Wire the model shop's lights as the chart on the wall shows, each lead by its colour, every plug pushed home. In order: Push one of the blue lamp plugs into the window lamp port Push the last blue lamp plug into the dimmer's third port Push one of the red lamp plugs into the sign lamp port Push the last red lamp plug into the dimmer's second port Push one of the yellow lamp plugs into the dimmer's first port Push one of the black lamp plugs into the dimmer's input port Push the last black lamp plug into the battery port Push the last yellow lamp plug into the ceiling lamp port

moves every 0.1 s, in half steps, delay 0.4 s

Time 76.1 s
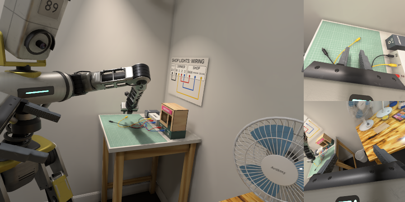C512 R452542335581543540528532410110e378582294 L462590545473561575594500534031e489514447

L468502479500464500500
L468504479501464502500
L468510481501464502500
L471518484500464500500
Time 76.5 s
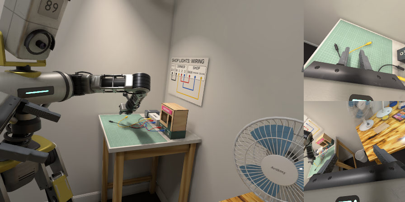C512 R452542335581543540528532410110e378582294 L455591541454560565581500558031e491524442

L477522489500466500500
L487522492500472500500
L492522496500480500500
L496522499500490500500
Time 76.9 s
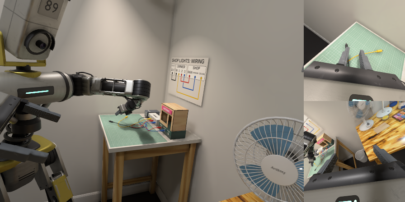C512 R452542334581543540528532410110e378582294 L448592536438560550563500578031e491531443

L496516499
L497508499
hold
hold
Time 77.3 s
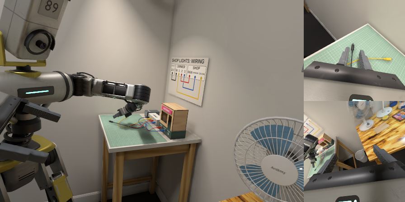C512 R452542335581543540528532410110e378582294 L445596535428560536545500589031e491537448

hold
hold
hold
L503500501
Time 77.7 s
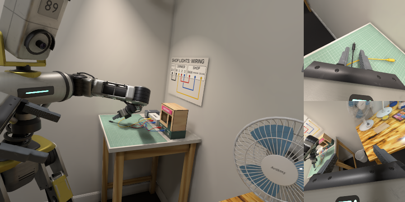C512 R452542335581543540528532410110e378582294 L444599535428560536544500590031e491538449

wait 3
L489508504
L478518510
L470526512
L469530515
L474524511
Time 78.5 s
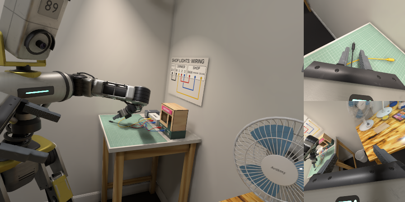C512 R452542335581543540528532410110e378582294 L445599535428560536544500590031e491538449

L482516508
L489510506
L495506504
L498504501
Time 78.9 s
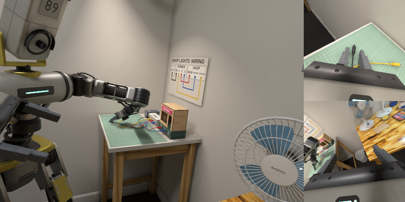C512 R452542335581543540528532410110e378582294 L439604537428560535544500590031e490542453

hold
hold
L500498500500502500469
hold
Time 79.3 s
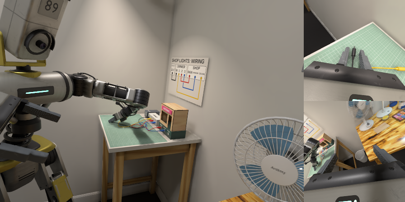C512 R452542335581543540528532410110e378582294 L436606539428560535544500590031e490543455

L500500500500500500500
hold
L501498502
L506484504500504500500
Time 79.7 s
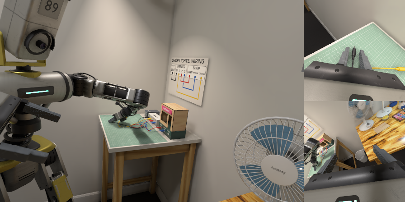C512 R452542335581543540528532410110e378582294 L436606538428560536545500589019e490543455

L512468511500510500500
L518464515500522500500
L519468519500532500500
L522472520500538500500
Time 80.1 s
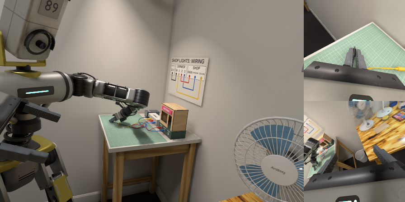C512 R452542335581543540528532410110e378582294 L436606539428560536545500589011e490543455

L525476523500538500500
L526484527500538500500
L529490528500538500500
L528494526500538500500
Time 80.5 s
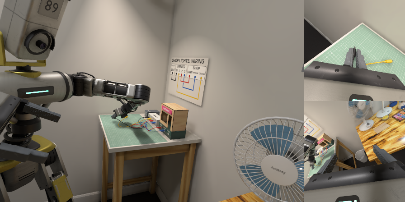C512 R452542335581543540528532410110e378582294 L440599542436560548560500580011e491537452

L531498527502540499500
L529500528502540499500
L531500527500538500500
L531500527500538500500
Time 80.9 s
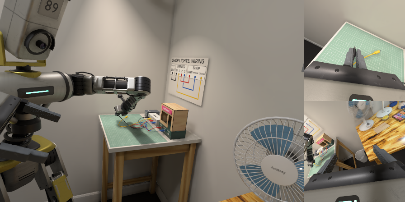C512 R452542335581543540528532410110e378582294 L445596547450560562578500562011e491528452

L531502529500538500500e478462554
L531502529500538500500e478470552
L531500527500538500500
L531500527500540500500
